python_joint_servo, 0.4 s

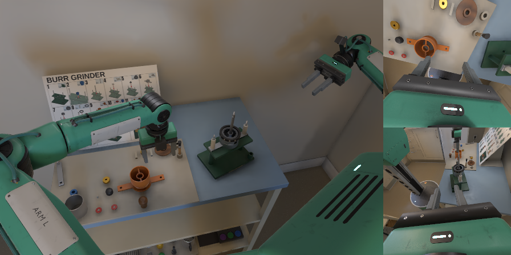R joints 92 47 -84 52 -31 107 -92, 665 -347 304, -31 82 -47, 93 36 1, 36. L joints 104 39 -108 102 98 -79 -110, 587 181 145, 1 0 -100, 16 -99 0, 83. Torso joints 588. Base. Camera 26 197 841, 69 -15 -71, -18 -98 3
right.servo_j([1.613, 0.823, -1.466, 0.913, -0.543, 1.866, -1.608])
right.gripper.move(0.036)
left.servo_j([1.820, 0.686, -1.881, 1.786, 1.718, -1.376, -1.923])
left.gripper.move(0.083)
torso.move(0.588)
base.move(0.000, 0.000, 0.000)

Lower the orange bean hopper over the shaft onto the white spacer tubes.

right.servo_j([1.613, 0.821, -1.466, 0.910, -0.543, 1.867, -1.608])
left.servo_j([1.792, 0.839, -1.939, 1.832, 1.653, -1.332, -2.031])
torso.move(0.587)
